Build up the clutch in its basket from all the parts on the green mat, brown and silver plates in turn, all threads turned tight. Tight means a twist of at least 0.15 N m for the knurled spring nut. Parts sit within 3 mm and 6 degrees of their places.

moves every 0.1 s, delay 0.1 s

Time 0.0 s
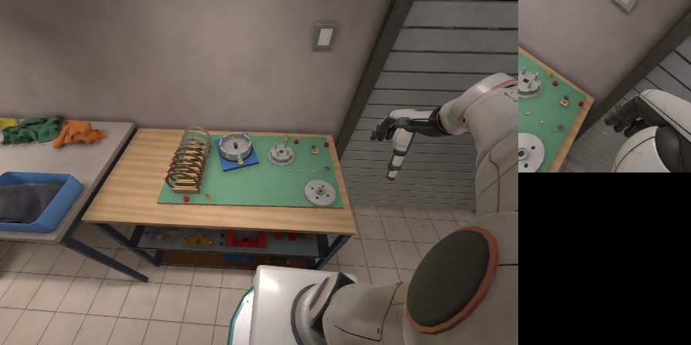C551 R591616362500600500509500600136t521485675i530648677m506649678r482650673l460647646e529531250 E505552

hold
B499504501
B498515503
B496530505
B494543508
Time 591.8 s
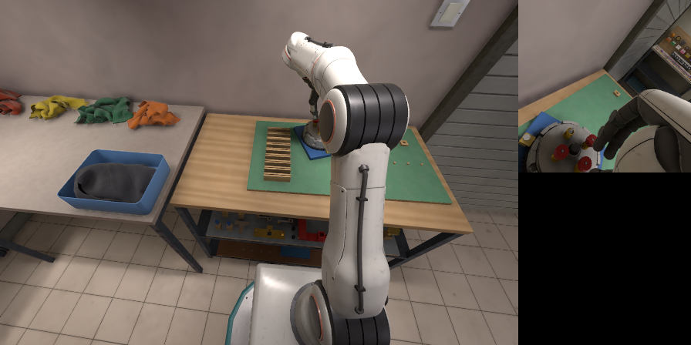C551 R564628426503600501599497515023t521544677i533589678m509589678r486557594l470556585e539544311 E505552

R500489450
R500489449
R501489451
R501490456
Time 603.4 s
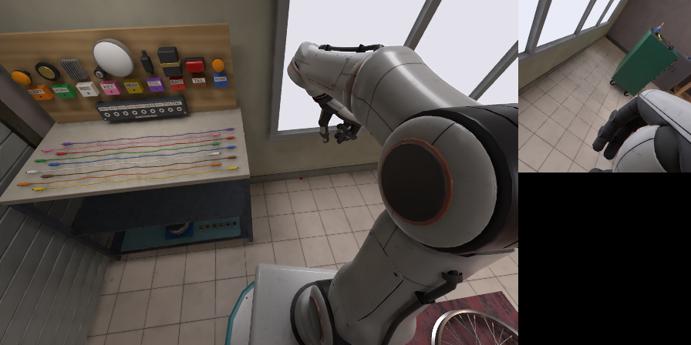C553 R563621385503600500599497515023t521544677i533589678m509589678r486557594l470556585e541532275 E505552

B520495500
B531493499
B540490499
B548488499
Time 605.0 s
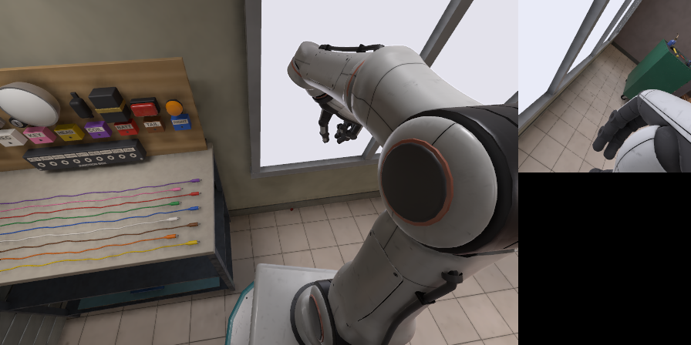C552 R561618384502600500599498515023t521544677i533589678m509589678r486557594l470556585e539529275 E505552

hold
hold
hold
hold
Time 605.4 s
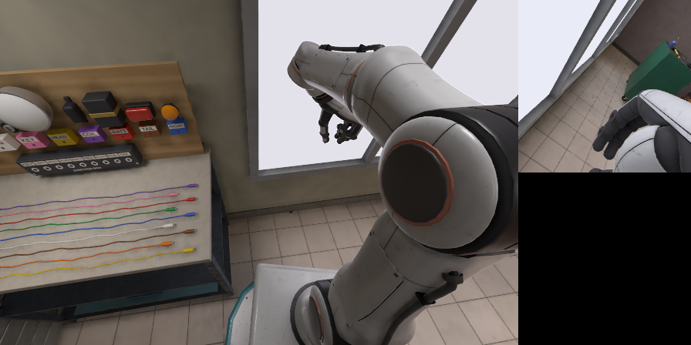C552 R562621382503600500599498516023t521544677i533589678m509589678r486557594l470556585e541532272 E505552

hold
hold
R500502499e500503500
R500506499e500507500
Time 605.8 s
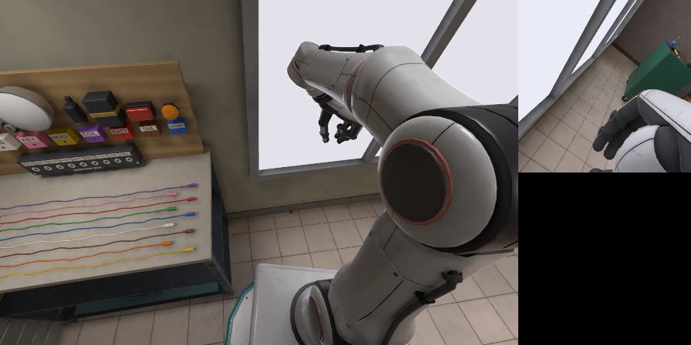C552 R563621383503600500599497516023t521544677i533589678m509589678r486557594l470556585e541533273 E505552

R501510499e500511500
R501512499e500513500
R500515499e500516499
R500518499e500519500
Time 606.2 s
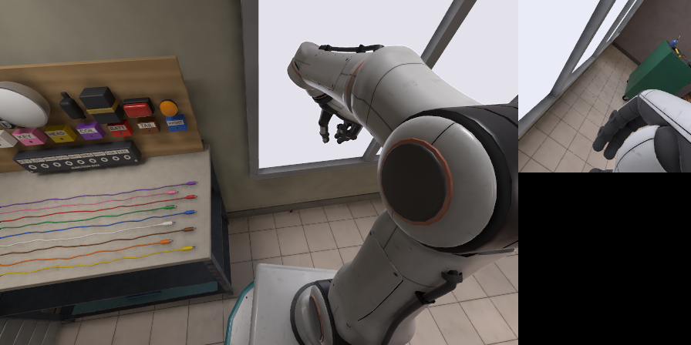C552 R560621381503600500599497516023t521544677i533589678m509589678r486557594l470556585e539533270 E505552

R501522499e500521500
R501525499e500521501
R500524499e500521501
R500520499e500520500
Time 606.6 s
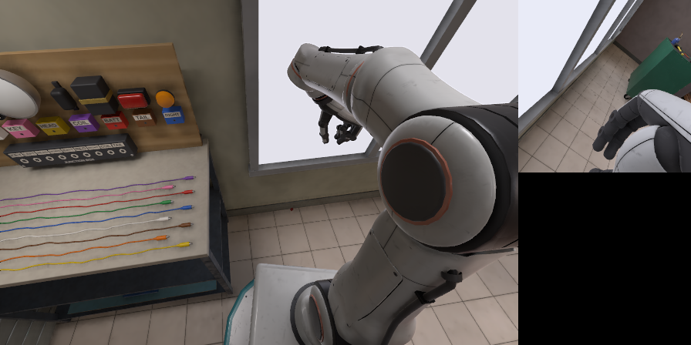C553 R563623380503600500599498514023t521544677i533589678m509589678r486557594l470556585e540533271 E505552

R500520499e500520500
R501519500e500520500
R501520500e500520500
R500518499e500520500
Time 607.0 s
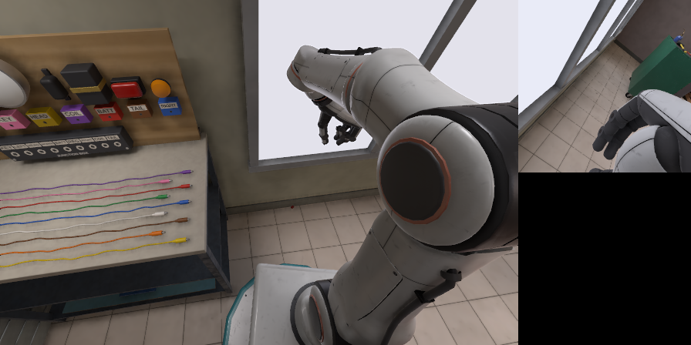C551 R561622385503600500599497514023t521544677i533589678m509589678r486557594l470556585e538533275 E505552

R500519499e500520500
R500518499e500520500
R501520499e500520500
R501519499e500520500
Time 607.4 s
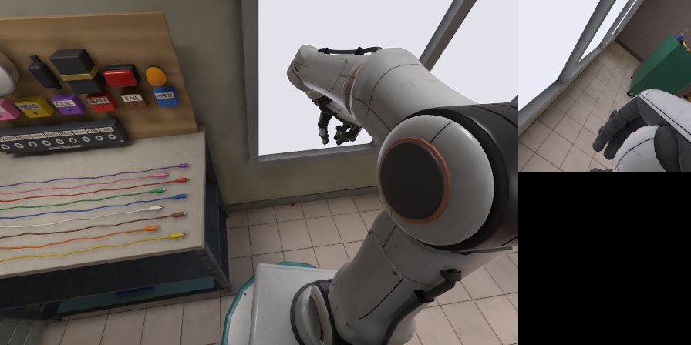C552 R561622384503600500599497515023t521544677i533589678m509589678r486557594l470556585e540533274 E505552

R500519499e500520500
R500518499e500520500
R500520500e500520500
R501520500e500520500
